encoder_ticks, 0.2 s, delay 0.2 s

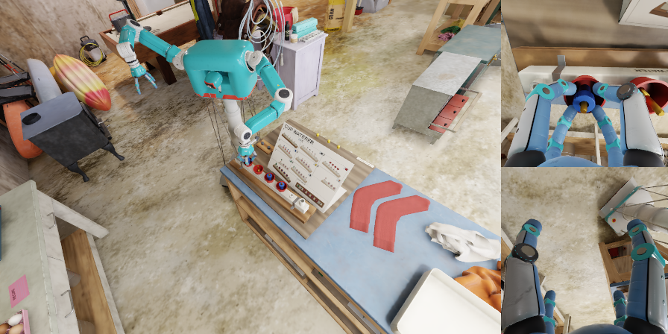R joints -5 127 23 118 131 -84 -54, 310 -375 1236, 1 1 -100, 1 100 1, 126, tips 0 -73 123, 72 0 123, 0 72 123, -72 0 123. L joints 56 54 -55 81 -103 86 143, 520 331 948, 0 -4 -100, -32 95 -4, 33, tips 0 23 123, 23 0 123, 0 -23 123, -23 0 123. Torso joints 540. Base. Camera 1203 718 1849, -55 -31 -78, -33 94 -14
1993,3498,2315,3394,3534,1088,1429,126,0,-73,123,72,0,123,0,72,123,-72,0,123,2682,2658,1421,2965,874,3021,3674,33,0,23,123,23,0,123,0,-23,123,-23,0,123,540,0,0,2048

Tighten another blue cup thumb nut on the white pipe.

1993,3498,2314,3394,3534,1088,1429,126,0,-73,123,72,0,123,0,72,123,-72,0,123,2685,2656,1419,2961,876,3023,3652,23,0,19,123,19,0,123,0,-18,123,-19,0,123,540,0,0,2048
